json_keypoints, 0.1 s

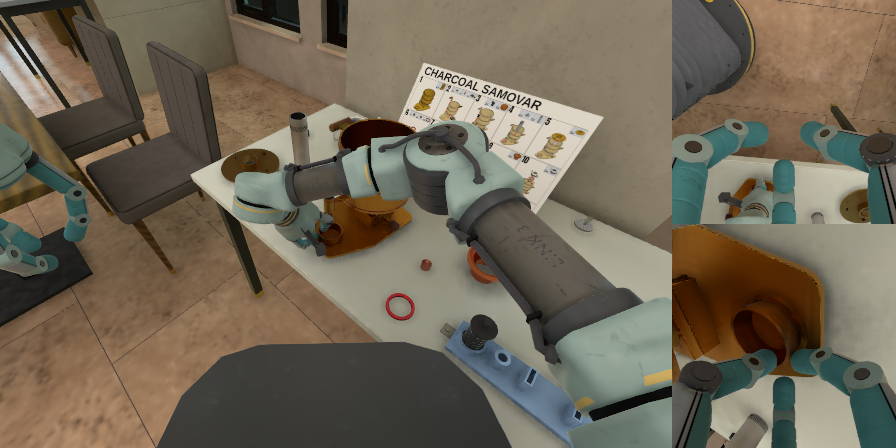R 565 37 44, 44 -33 -83, 2 93 -35, 15, tips 0 -15 147, 13 8 147, -13 8 146. L 313 309 311, 0 0 -100, 14 99 0, 29, tips 0 23 146, 19 -11 146, -20 -11 147. Base. Camera 105 1 566, 67 -1 -74, -2 -100 0
{"right": {"points": [511.8, 76.5, 143.7, 564.7, 21.2, 49.8, 565.5, 53.4, 37.5], "thumb": [0.0, -15.2, 147.0], "index": [13.2, 7.6, 146.7], "middle": [-13.3, 7.7, 146.4]}, "left": {"points": [313.3, 308.7, 430.6, 316.6, 333.5, 310.6, 309.8, 284.7, 310.5], "thumb": [0.0, 23.0, 146.4], "index": [19.2, -11.2, 146.3], "middle": [-19.6, -11.4, 146.7]}, "base": [0.0, 0.0, 0.000]}

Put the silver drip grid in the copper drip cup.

{"right": {"points": [510.7, 83.0, 154.3, 563.7, 27.8, 60.3, 564.5, 60.0, 48.1], "thumb": [0.0, -14.5, 146.9], "index": [13.6, 7.7, 146.8], "middle": [-13.3, 8.0, 146.0]}, "left": {"points": [313.3, 308.7, 430.5, 316.6, 333.8, 310.6, 309.7, 284.6, 310.4], "thumb": [0.0, 22.9, 146.4], "index": [19.3, -11.4, 146.3], "middle": [-19.9, -11.5, 146.8]}, "base": [0.0, 0.1, 0.000]}
